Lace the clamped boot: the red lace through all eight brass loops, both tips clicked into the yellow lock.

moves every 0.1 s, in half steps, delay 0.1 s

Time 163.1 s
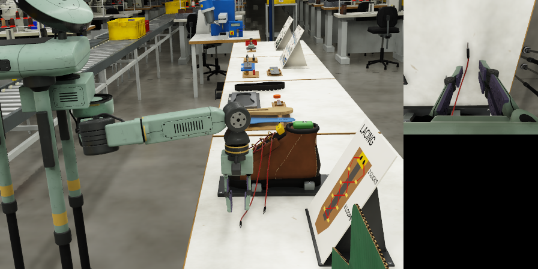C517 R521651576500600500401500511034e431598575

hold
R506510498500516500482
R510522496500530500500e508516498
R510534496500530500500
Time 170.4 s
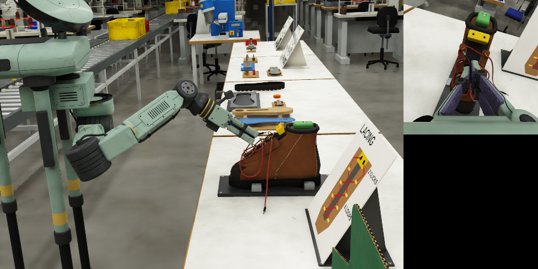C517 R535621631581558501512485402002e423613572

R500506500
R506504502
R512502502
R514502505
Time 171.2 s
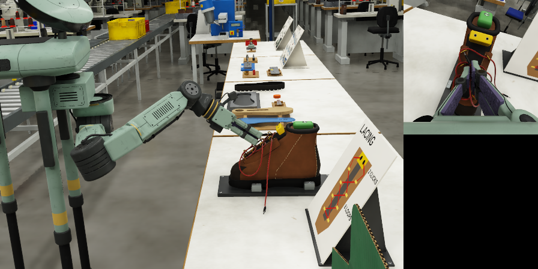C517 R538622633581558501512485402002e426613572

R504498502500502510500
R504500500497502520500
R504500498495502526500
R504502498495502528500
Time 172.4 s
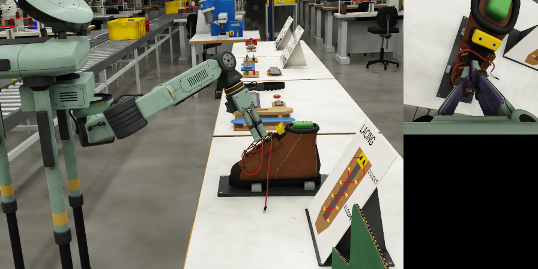C517 R542620633542590489521478405002e448589584

R506496502487494516500
R504498502487494516500
R506498500487494516500
R508498502489496516500
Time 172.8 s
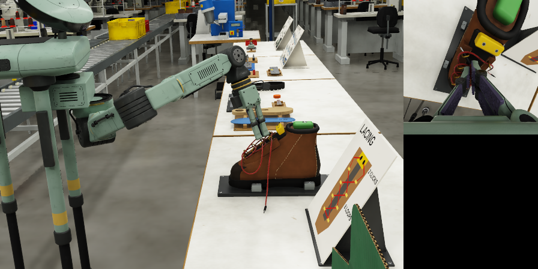C517 R543619634530593481530472409002e456583591

R508496502496500510500
R510498502500502502500
R512498502498498498500
R512498502494490498500
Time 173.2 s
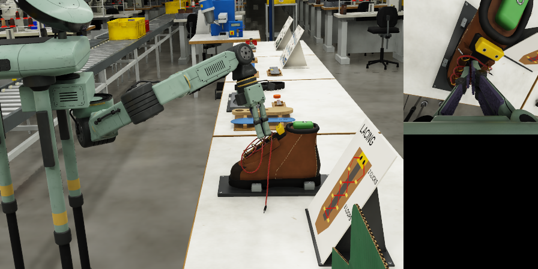C517 R545619634527594479531471410002e459582594

R508498502492482498500
R504498502490480496500
R502498502490482496500
R504498502490484498500
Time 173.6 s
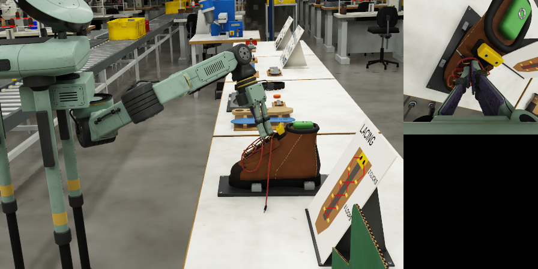C517 R546619635532592476542464416002e458582594

R502498500494488498500
hold
R500500500
hold
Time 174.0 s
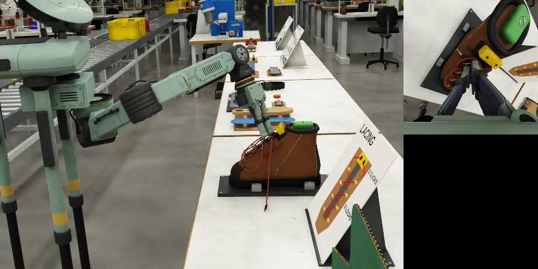C517 R546618635534591476546462420002e458581593

hold
R502500500500500500510
hold
hold
hold
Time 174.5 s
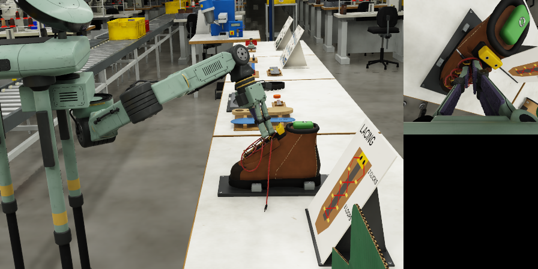C517 R547618635534591476546462420010e458582593

R498500500
hold
R498496500
R494490502
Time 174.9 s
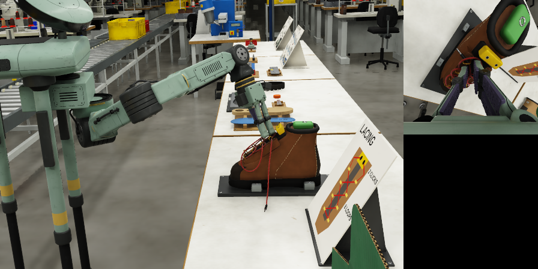C517 R546618635534591476546462420012e458582593

R490486502496494500500
R490488500492480498500
R492492500488468496500
R494494498486458493500
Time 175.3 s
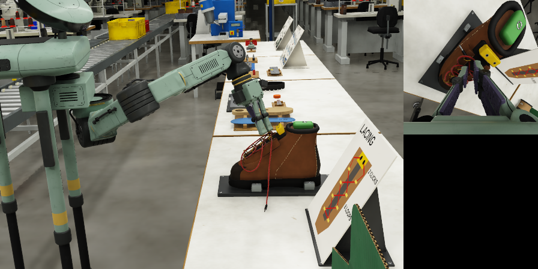C517 R545616635538589476555457428012e454581592

R496494500484452491500
R496496500484450491500
R496498500486456493500
R496498500488466496500
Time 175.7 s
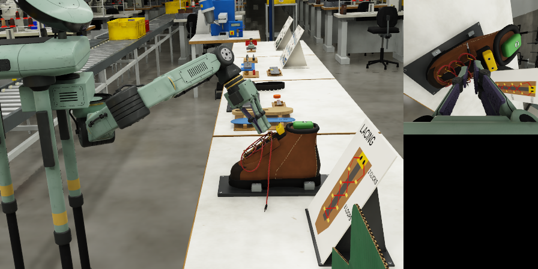C517 R544615635551584482572447455012e448584586

R498498500492476496500
R500498500496486498500
R500500500498494498500
hold
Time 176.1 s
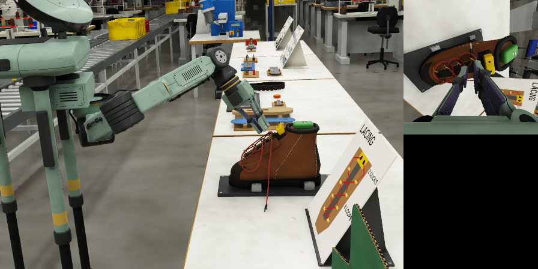C517 R543614635555582485575444467012e446585584

R500500500500500500500
hold
hold
R504504510492504500512e518494511
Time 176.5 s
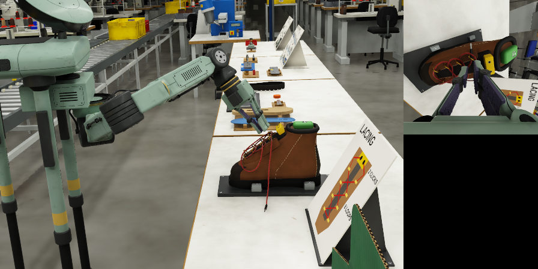C517 R543614635555582485575443467012e445586584

R509506522480510499500e543490526
R516510541468514499500e572482549
R520512553460520496500e585462573
R522514559456522496500e590448596
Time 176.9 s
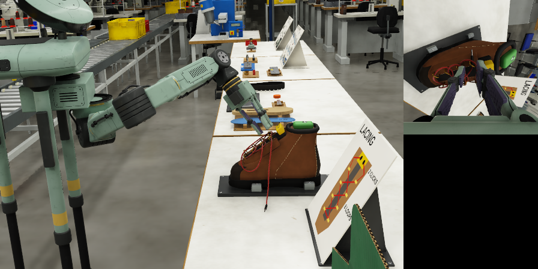C517 R546616641554578468573438471024e453584590

R522512555454522496500e588450605
R520512545452522496500e584464609
R519512529454522496500
R514510513462518497500
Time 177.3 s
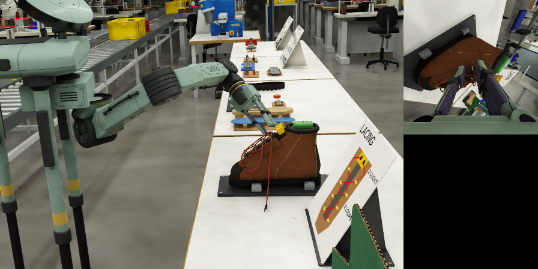C517 R550619651548560436566427482024e471574611

R508506498474512497500
R504502494484506497500
R502502496492504500500
hold
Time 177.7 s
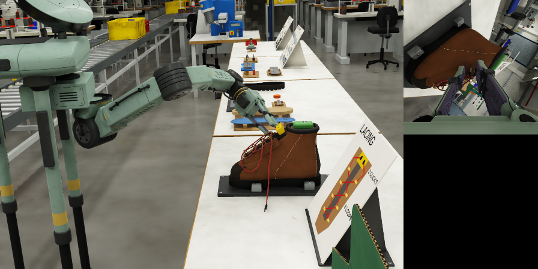C517 R552620651544546423563423490024e478573622

hold
hold
R502504496500500500489
R504508490
R507510486
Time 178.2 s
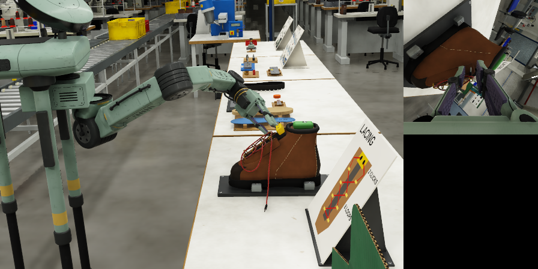C517 R552621651543546422564423490024e479574623

R507508486
R504508488
R504506490
R504504494
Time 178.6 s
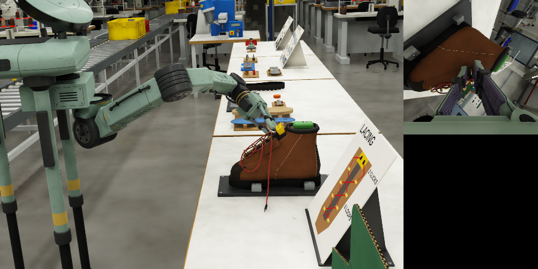C517 R553623648543546422564423490013e479575621

hold
hold
R500500500500500500487
hold
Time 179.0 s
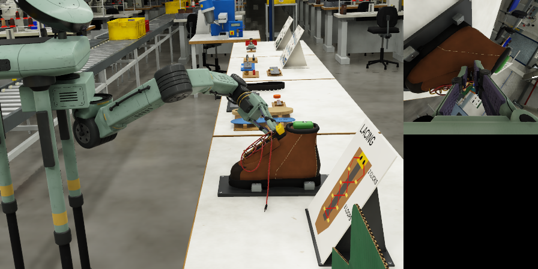C517 R554623647543546422564423490013e479575621

hold
hold
hold
hold
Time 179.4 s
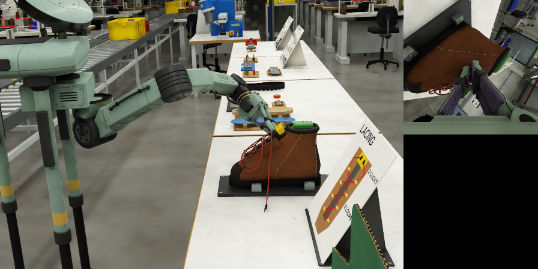C517 R554622647543546422563423490004e479575621

hold
hold
hold
hold
R500504508
